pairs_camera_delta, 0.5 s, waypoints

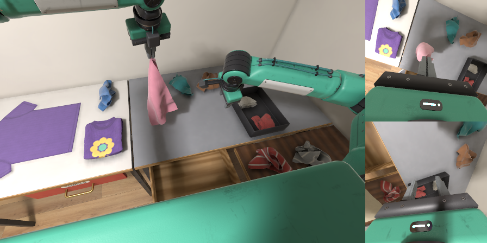R 171 -91 638, 10 28 95, -25 -92 30, 50. L -106 -227 525, -14 29 95, 91 -33 24, 2. Base. Head -12 54. Camera 1508, 0 -59 -81

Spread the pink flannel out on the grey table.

R: position x=+0 y=+0 z=+0 | L: position x=+0 y=+0 z=+0 grip=+1 | base forward=+0 left=+0 turn_left=+0.0
